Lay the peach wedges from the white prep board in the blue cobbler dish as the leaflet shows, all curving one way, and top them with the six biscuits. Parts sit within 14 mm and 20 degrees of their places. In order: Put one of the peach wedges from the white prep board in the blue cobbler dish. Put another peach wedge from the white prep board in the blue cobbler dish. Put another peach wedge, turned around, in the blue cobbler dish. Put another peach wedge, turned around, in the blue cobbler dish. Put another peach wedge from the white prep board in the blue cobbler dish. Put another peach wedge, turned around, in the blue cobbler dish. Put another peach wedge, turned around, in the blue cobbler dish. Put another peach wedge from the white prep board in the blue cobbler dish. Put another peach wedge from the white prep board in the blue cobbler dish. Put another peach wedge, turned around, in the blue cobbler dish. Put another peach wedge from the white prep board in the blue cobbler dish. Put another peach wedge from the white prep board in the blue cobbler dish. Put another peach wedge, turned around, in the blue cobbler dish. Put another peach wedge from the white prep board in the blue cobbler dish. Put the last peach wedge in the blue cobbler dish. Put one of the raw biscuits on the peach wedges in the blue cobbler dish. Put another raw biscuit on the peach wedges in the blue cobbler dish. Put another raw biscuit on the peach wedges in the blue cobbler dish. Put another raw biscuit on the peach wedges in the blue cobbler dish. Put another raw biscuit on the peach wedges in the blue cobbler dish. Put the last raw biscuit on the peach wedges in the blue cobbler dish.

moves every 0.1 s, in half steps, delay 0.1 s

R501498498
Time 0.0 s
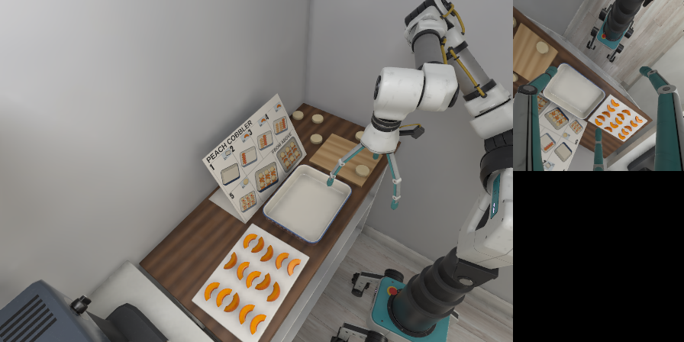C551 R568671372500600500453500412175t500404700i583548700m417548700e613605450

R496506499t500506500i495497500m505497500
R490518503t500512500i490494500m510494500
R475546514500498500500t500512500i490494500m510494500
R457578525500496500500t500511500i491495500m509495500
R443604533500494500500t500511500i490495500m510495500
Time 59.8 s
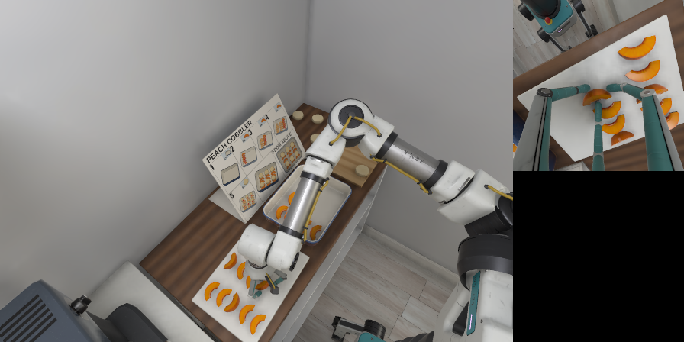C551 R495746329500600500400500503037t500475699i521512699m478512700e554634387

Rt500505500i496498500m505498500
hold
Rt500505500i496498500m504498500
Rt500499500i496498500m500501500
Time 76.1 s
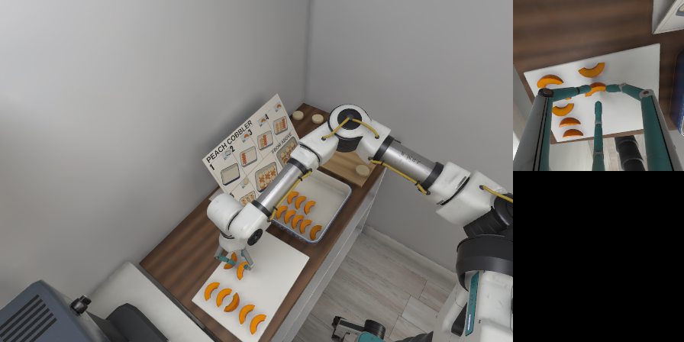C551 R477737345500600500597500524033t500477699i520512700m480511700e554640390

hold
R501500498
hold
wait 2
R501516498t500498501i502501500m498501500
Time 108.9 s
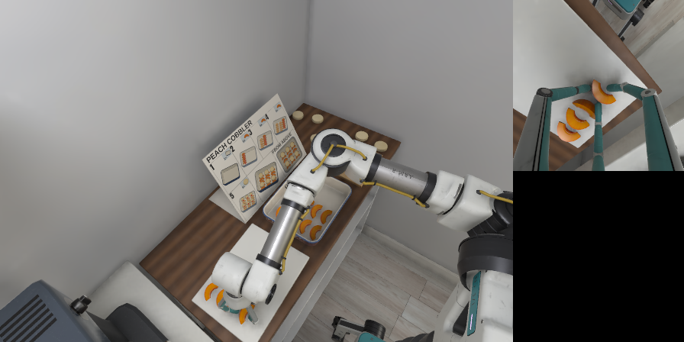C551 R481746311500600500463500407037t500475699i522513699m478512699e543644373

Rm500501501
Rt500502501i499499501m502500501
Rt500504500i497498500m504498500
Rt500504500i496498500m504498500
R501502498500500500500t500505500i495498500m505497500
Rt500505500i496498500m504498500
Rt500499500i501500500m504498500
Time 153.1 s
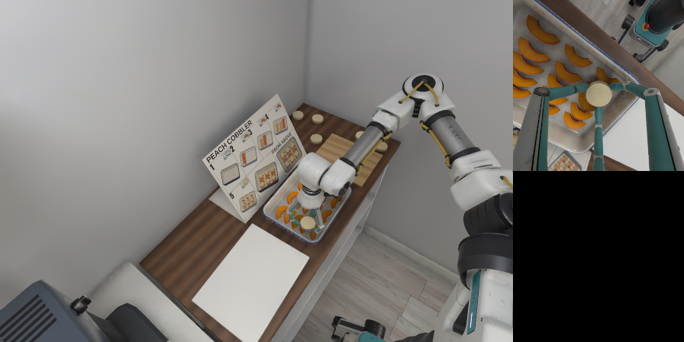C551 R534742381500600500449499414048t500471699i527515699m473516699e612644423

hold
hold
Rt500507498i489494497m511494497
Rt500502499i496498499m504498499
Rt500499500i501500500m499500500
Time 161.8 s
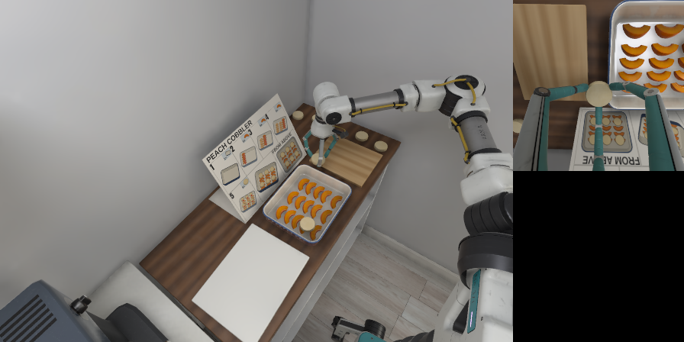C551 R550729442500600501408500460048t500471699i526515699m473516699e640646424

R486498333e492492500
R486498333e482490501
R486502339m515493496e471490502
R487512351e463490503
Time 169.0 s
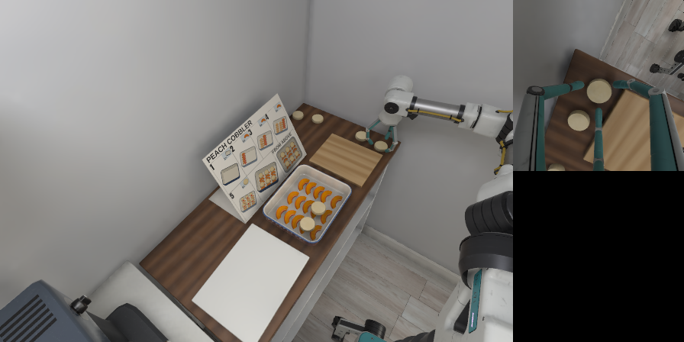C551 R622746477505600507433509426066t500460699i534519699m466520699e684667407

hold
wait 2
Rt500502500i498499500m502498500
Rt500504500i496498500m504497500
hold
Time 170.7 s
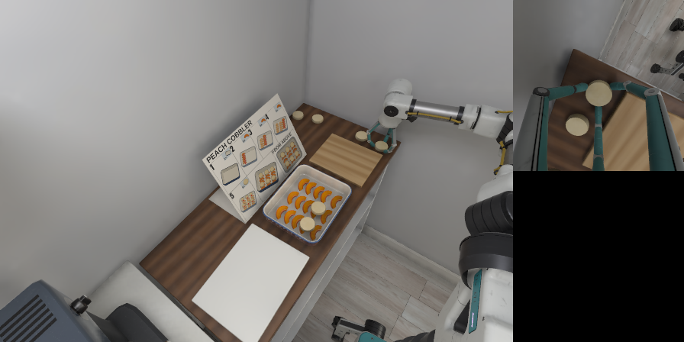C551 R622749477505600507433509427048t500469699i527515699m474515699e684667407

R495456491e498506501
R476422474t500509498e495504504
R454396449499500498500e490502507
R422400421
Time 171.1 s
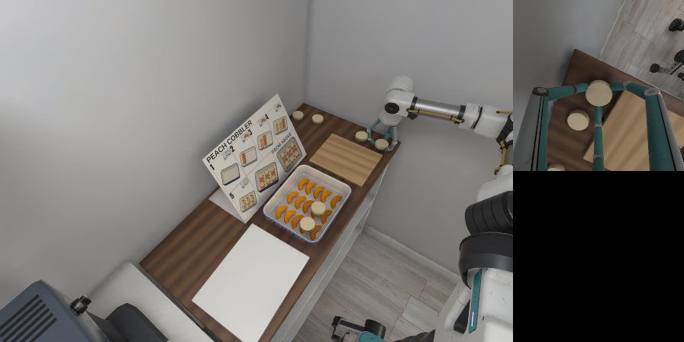C551 R621744476505600507433509427048t500470698i527515699m474515699e684668406

R401422398
R386452383
R380476375
R377488372
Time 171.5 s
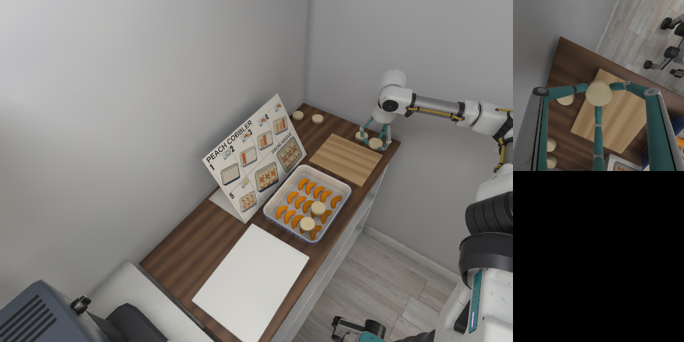C551 R607731463506600508433509427048t500470698i527515699m474515699e681666409

R374496370
R374498370
R374498368
R374498368
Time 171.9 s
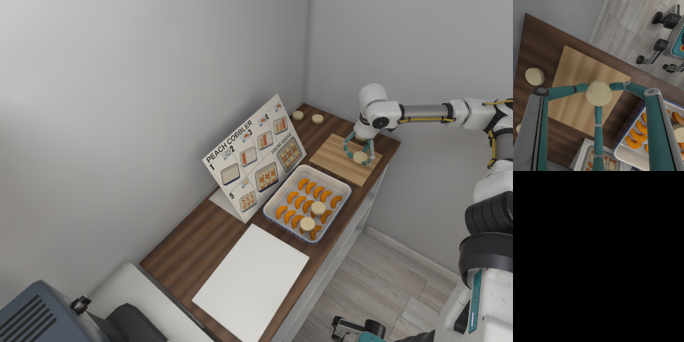C551 R587730443506600508433510427048t500470698i527515699m474515699e672660415

R376498370
R383506378
R397514391
R424524418
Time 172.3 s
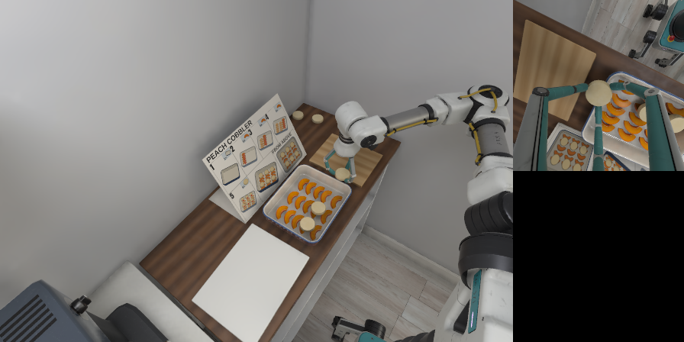C551 R567730423506600508433510427048t500470698i527515699m474515699e654653422

R453528447
R477520473
R492510488
R498502494
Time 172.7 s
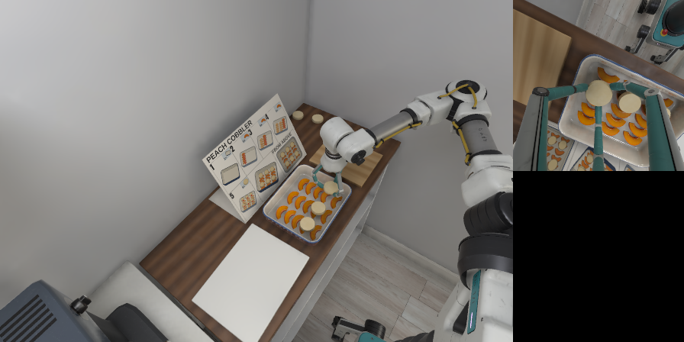C551 R557734413506600507433510427048t500470698i527515699m474515699e642651424

Rm515493496
hold
hold
R501512498
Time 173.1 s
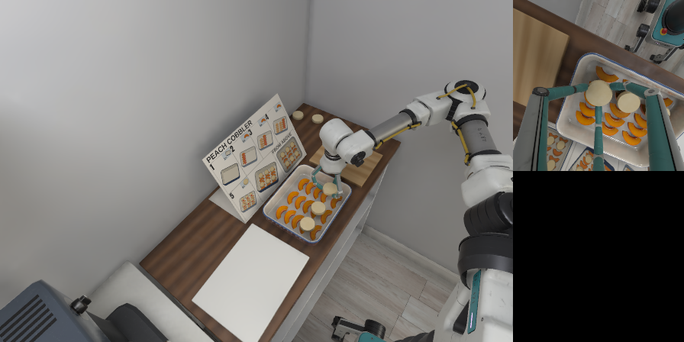C551 R557735413506600507433509427048t500470698i527515699m474515699e642651424

R499526498
R499536498
R499534498
R499526498
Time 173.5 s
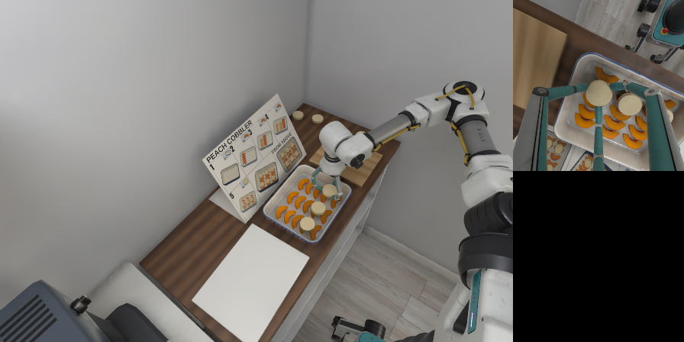C551 R557738413506600507433509427048t500470698i527515699m475515699e642652424

R501518496
hold
hold
hold
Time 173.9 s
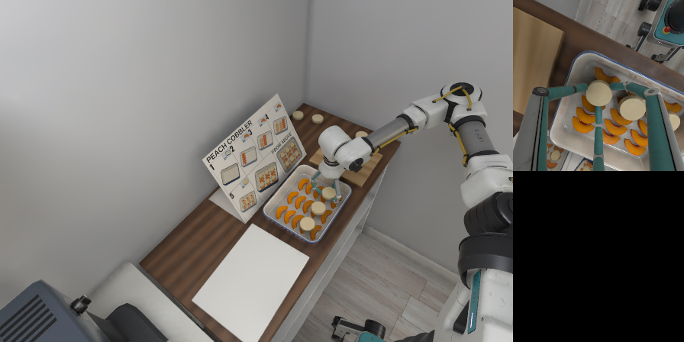C551 R556742413506600507433509427048t500470698i527515699m475515699e641653425

R501498498
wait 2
Rt500504499i493496498m507496498
Rt500501500i500500501m500500501
Rt500499500i501500500m499501500
Rt500498500i501501500m499501500
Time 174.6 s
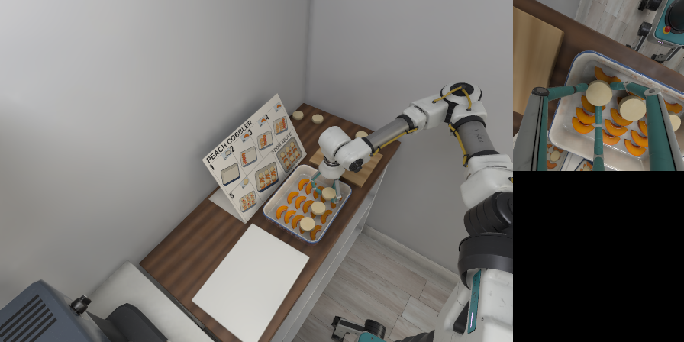C551 R556742413506600507433509426050t500470698i529516700m473516700e641653425

Rt500497500i501501499m498501499
Rt500497500i502501500m498501500
Rt500496500i503502500m495503500
Rt500496501i503502500
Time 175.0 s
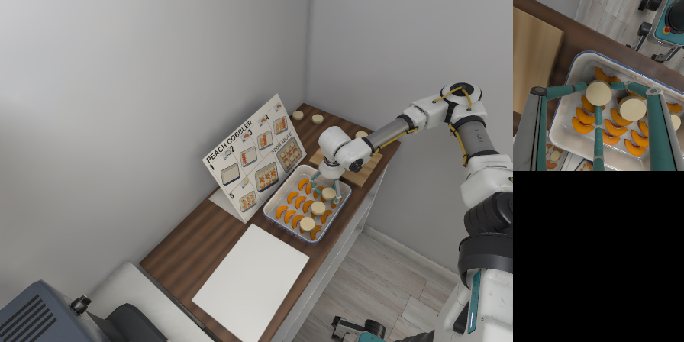C551 R557742413506600507433509426055t500466698i530517699m471517699e641653425

hold
Rt500498501
R502488499m499500500
R503472503
R516450525500498500500
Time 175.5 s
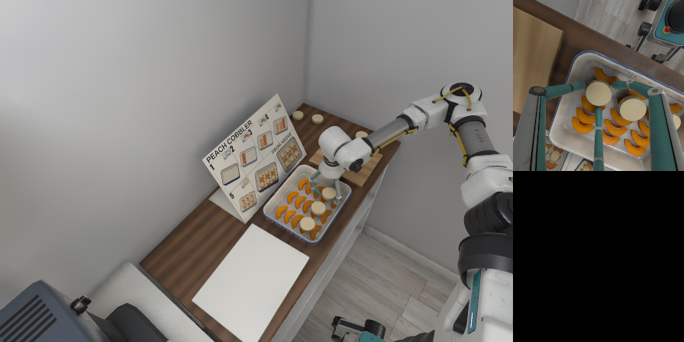C551 R557742413506600507433509426062t500462700i533519699m468519699e641653425

R537432560500496500500
R559430595500492500500
R576446623500486500500
R586468637499484498500
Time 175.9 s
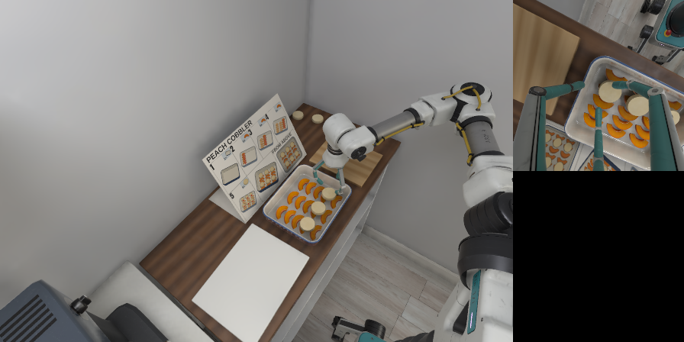C551 R559735418505600507434509426063t500462700i533519699m467519699e648653423

R591484644501482498500
R592492648501480498500
R592494648501480498500
R592496648501478498500
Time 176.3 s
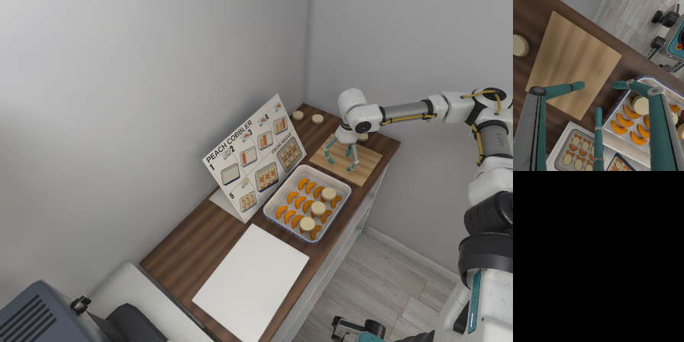C551 R572730440505600507441508420063t500462700i533519699m467519699e661656420

R592496648501478498500
R592498648501480498500
R592496648501480498500
R588506641501482498500
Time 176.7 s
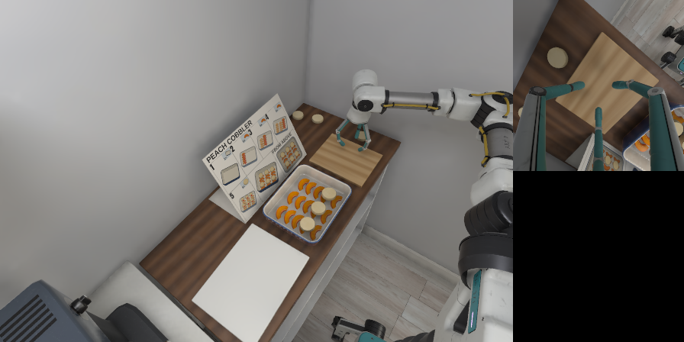C551 R588730467505600506451508413063t500462700i533519699m467519699e666657418

R580520629502484499500
R563532600502486499500
R542538565504490499500
R522532533
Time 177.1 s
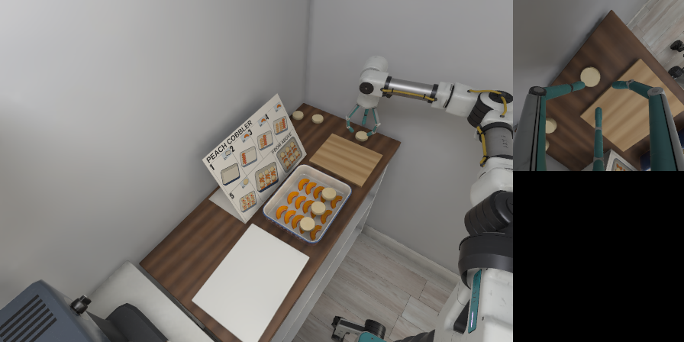C551 R601733489505600506460508409063t500462700i533519699m467519699e664657419

hold
hold
R501500498
hold
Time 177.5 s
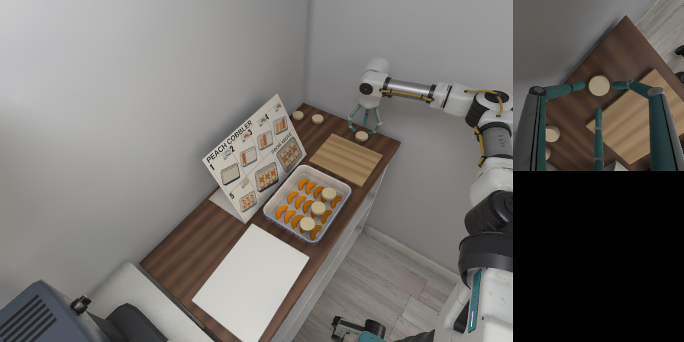C551 R604737493505600508462509408063t500462700i533519699m467519699e663657419

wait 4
R501496496
R500496494
hold
hold
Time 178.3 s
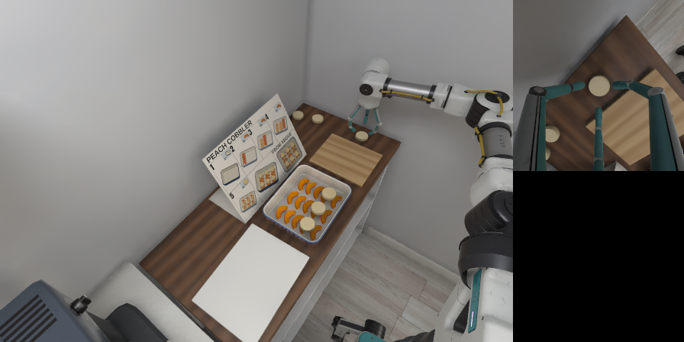C551 R604737493506600508462509408063t500462700i533519699m467519699e663657419

hold
R501512498t500498500i502501500m498501500
R504526499
R504540501
R506546500
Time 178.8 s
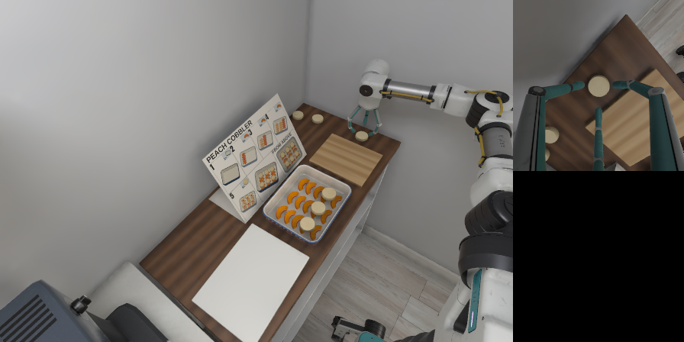C551 R604738493506600508462509408064t500461700i533519699m467519699e663657419

R506544498
R505538496
R503526497500500500500
R501516498
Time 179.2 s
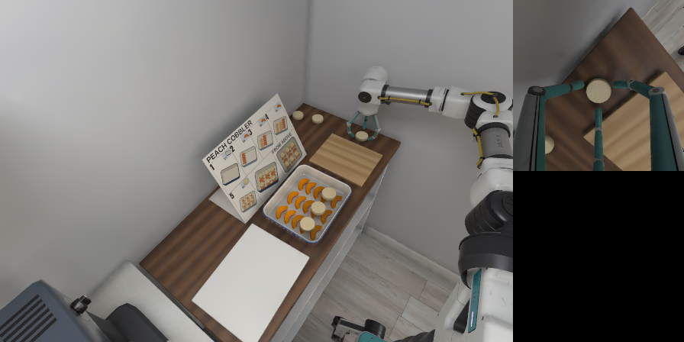C551 R605746494506600508462509408066t500460700i534520699m466520699e662658419

R501508498
hold
hold
hold
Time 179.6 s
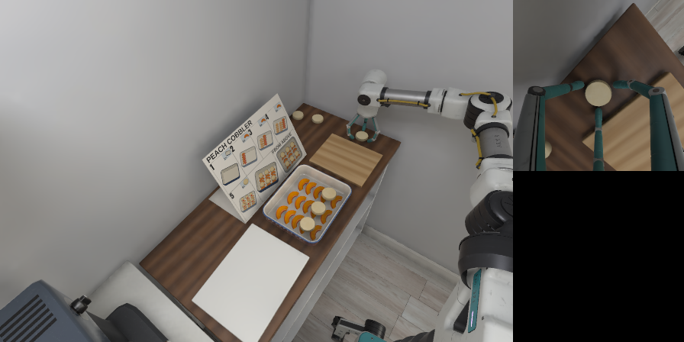C551 R605749494506600508462509408066t500460700i534520699m466520699e661658420

hold
Rt500503500i498499500m502499500
Rt500505500i496498500m504498500
Rt500505500
Rt500505500i496498500m504498500
Rt500505500i496498500m504498500
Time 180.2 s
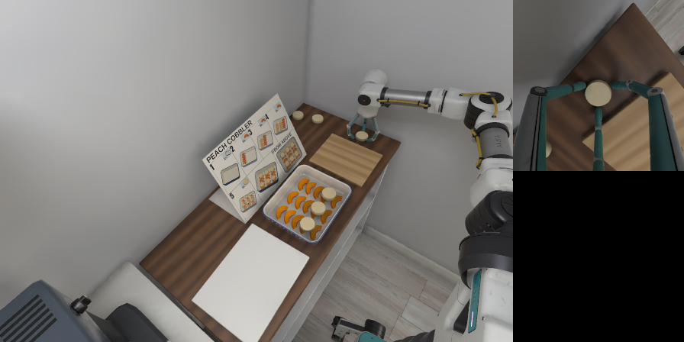C551 R605749494506600508462509408061t500464700i532519699m467519699e661658419

Rt500505500i496498500m504498500
Rt500505500i496498500m504498500
Rt500505500i496497500m504498500
Rt500501500i499499500m501500500
Rt500505499i494496499m506496499
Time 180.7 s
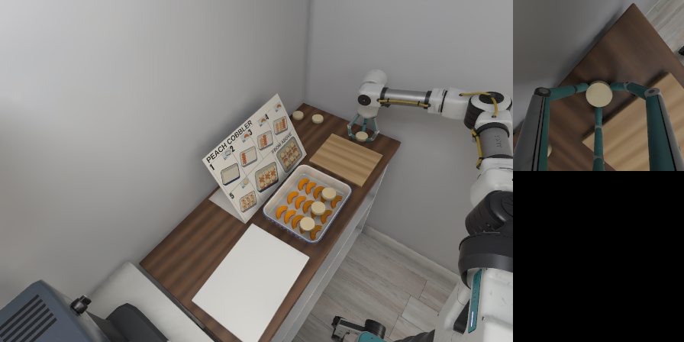C551 R605749494506600508462509408050t500470700i527516700m472517699e661658419

Rt500509497i489493497m511493497
Rt500512496i486491496m514491496
R499494496t500511497
R499478496m513493497
R495456491
R478422473i486491496
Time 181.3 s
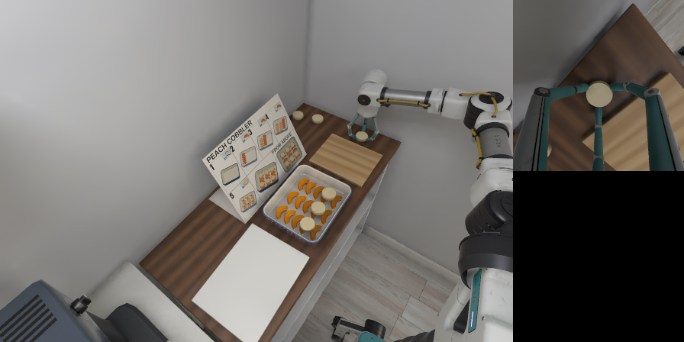C551 R605748494506600507462509408048t500472699i527516699m473516699e661658419

R456396448
R426400420500498500500
R404420395
R390452380
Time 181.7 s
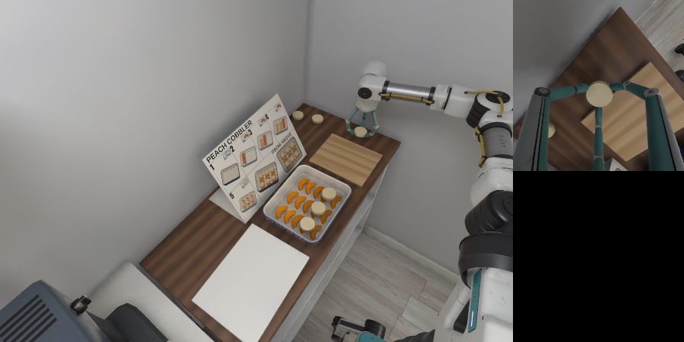C551 R599735488505600508462509408048t500472699i527516699m473516699e663657419

R381474372500496500500
R380488369
R380494369498496501500e443490519
R380496369
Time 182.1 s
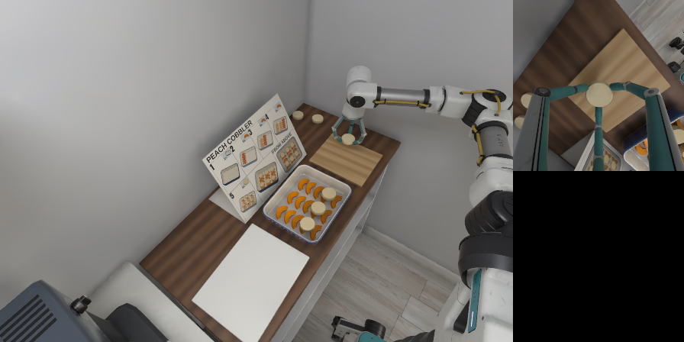C551 R581730469505599509464510407048t500472699i527516699m473516699e659657420

R377496367498498501500
R377498367498498501500e414486521
R377498367498496501500
R378496369
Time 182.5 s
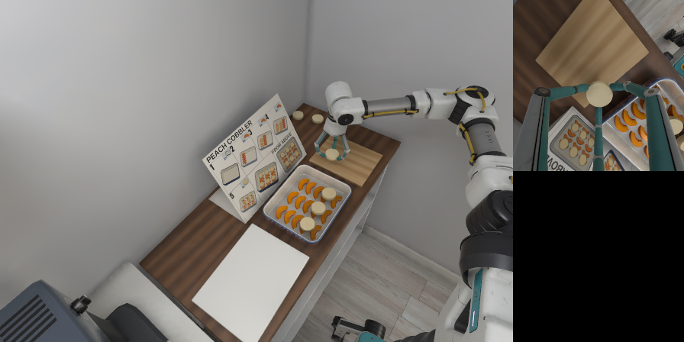C551 R561730448505600508465510407048t500472699i527516699m473516699e647655424

R380496369500496500500
R380496369
R380496369e372490498
R379498367498498501500e370484490
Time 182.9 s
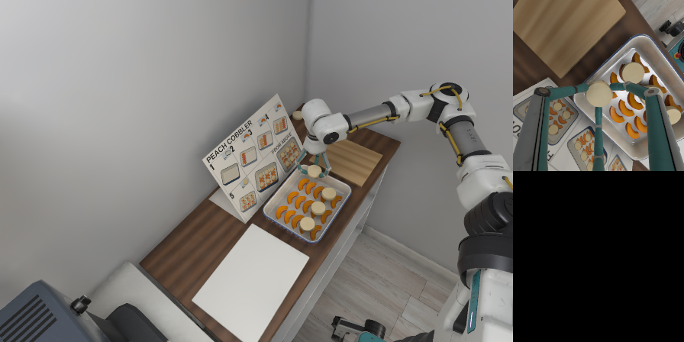C551 R544730431506599508467510406048t500472699i527516699m473516699e629653426

R380498369498498501500
R388504377
R401514390500498500500
R426522418
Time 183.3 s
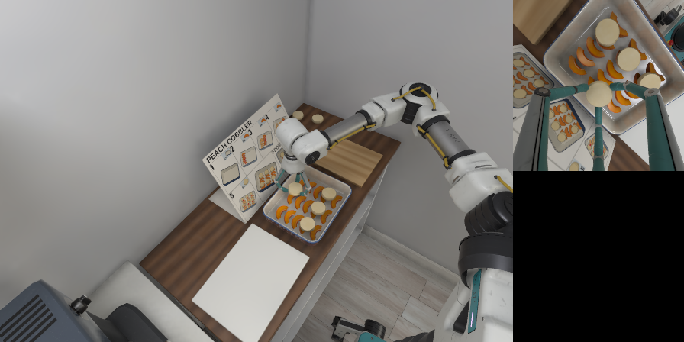C551 R523730408506599508468510406048t500472699i527516699m473516699e607651423

R453526445499498502500
R477520471
hold
hold
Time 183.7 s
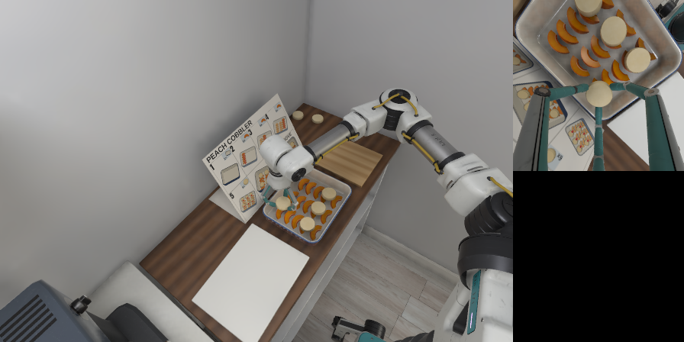C551 R513734398506600508469509406048t500472699i527516699m473516699e596652420

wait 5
R501498498
hold
hold
R502512499t500509499i485492496m514492497
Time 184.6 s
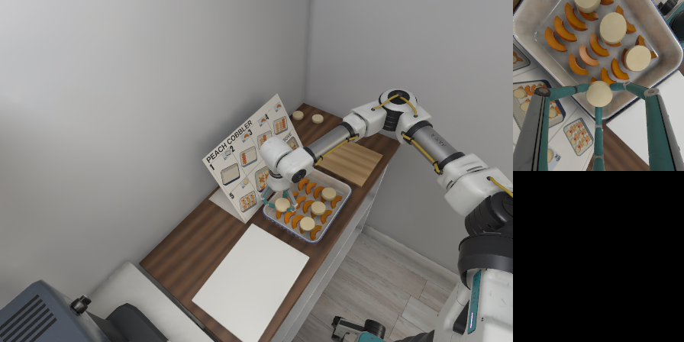C551 R512734397505600507469509405048t500472699i527516699m473516699e596653420

R504528499
R504536499e498514501
R501536498e496512499
R501526498
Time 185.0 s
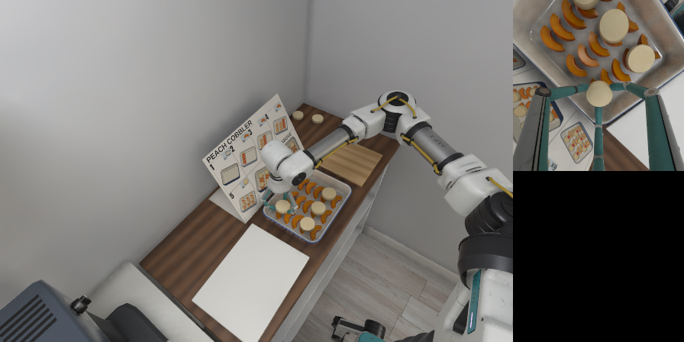C551 R513739397505600507469509405048t500471700i526516699m473516699e596654420

R501516498
R501508498
hold
hold
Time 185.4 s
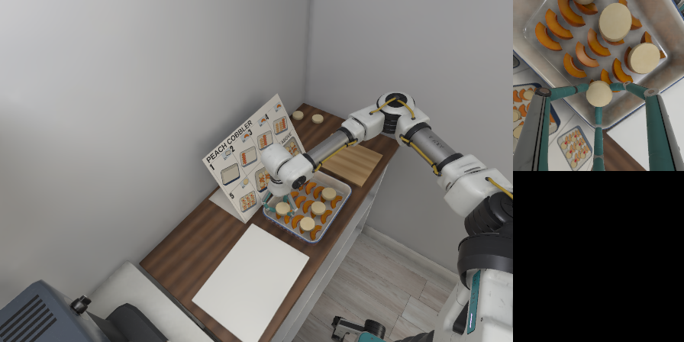C551 R513742398505600507469509405048t500471700i526516699m473516699e595655420

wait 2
Rt500505499i493496498m507496498
Rt500501500i500500501m500500501
Rt500499500i501500500m499500500
Rt500498500i501501500m499501500
Rt500497500i501501499m499501499
